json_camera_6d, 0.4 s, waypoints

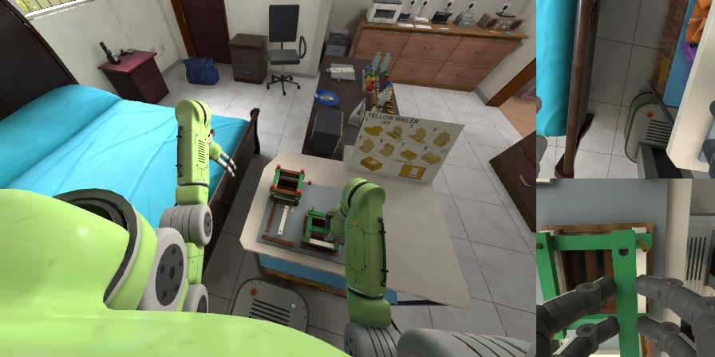R 228 191 636, 0 58 82, -25 79 -56, 11, tips 18 -13 146, 18 14 146, -18 15 146, -18 -12 146. L -213 -35 715, 0 58 81, 100 8 -5, 126, tips 18 74 147, 18 -74 147, -18 -74 147, -18 74 147. Base. Camera 775, 0 -58 -81
{"right": {"position": [0.228, 0.191, 0.636], "rotation": [0.967, 0.207, -0.147, -0.254, 0.789, -0.560], "gripper": 0.011, "thumb": [0.018, -0.013, 0.146], "index": [0.018, 0.014, 0.146], "middle": [-0.018, 0.015, 0.146], "ring": [-0.018, -0.012, 0.146]}, "left": {"position": [-0.213, -0.035, 0.715], "rotation": [0.093, -0.810, 0.578, 0.996, 0.075, -0.055], "gripper": 0.126, "thumb": [0.018, 0.074, 0.147], "index": [0.018, -0.074, 0.147], "middle": [-0.018, -0.074, 0.147], "ring": [-0.018, 0.074, 0.147]}, "base": [0.000, 0.000, 0.000]}

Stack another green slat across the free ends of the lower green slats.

{"right": {"position": [0.221, 0.204, 0.631], "rotation": [0.962, 0.222, -0.160, -0.274, 0.783, -0.559], "gripper": 0.000, "thumb": [0.018, 0.000, 0.140], "index": [0.018, -0.006, 0.137], "middle": [-0.018, -0.002, 0.139], "ring": [-0.018, 0.005, 0.138]}, "left": {"position": [-0.213, -0.035, 0.714], "rotation": [0.093, -0.810, 0.578, 0.996, 0.075, -0.055], "gripper": 0.126, "thumb": [0.018, 0.074, 0.147], "index": [0.018, -0.074, 0.147], "middle": [-0.018, -0.074, 0.147], "ring": [-0.018, 0.074, 0.147]}, "base": [0.000, 0.000, 0.000]}
